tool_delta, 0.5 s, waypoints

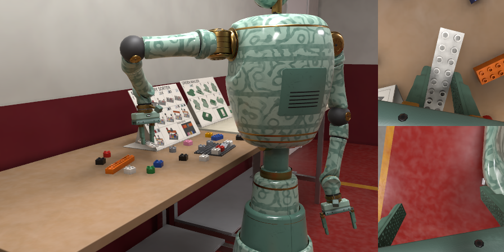R 651 763 1584, 21 96 -20, -98 21 -1, 110. L -175 370 1594, 7 99 -10, -83 0 -56, 31. Base. Camera 1301, 0 19 98, 100 1 0

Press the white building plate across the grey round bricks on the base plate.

R500500500 L537373501492500567487 B500500500
